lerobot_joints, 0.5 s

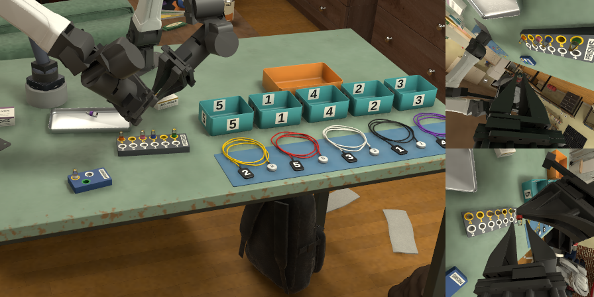R joints 25 0 123 19 56 66, 337 -30 124, 23 72 -65, 37 55 75, 23. L joints 29 22 92 52 34 -41, 334 4 113, -28 -79 -54, 90 -1 -44, 11. Camera 1239 -1146 882, -45 72 -52, 83 55 5
{"right_j1.pos": 24.9, "right_j2.pos": 0.1, "right_j3.pos": 122.7, "right_j4.pos": 18.9, "right_j5.pos": 56.1, "right_j6.pos": 65.6, "right_grip.pos": 31, "left_j1.pos": 29.1, "left_j2.pos": 21.7, "left_j3.pos": 91.6, "left_j4.pos": 51.8, "left_j5.pos": 34.0, "left_j6.pos": -40.6, "left_grip.pos": 14}

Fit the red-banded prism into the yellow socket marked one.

{"right_j1.pos": 26.1, "right_j2.pos": 0.7, "right_j3.pos": 123.1, "right_j4.pos": 17.1, "right_j5.pos": 56.9, "right_j6.pos": 66.8, "right_grip.pos": 31, "left_j1.pos": 29.1, "left_j2.pos": 21.7, "left_j3.pos": 91.6, "left_j4.pos": 51.8, "left_j5.pos": 34.0, "left_j6.pos": -40.6, "left_grip.pos": 1}
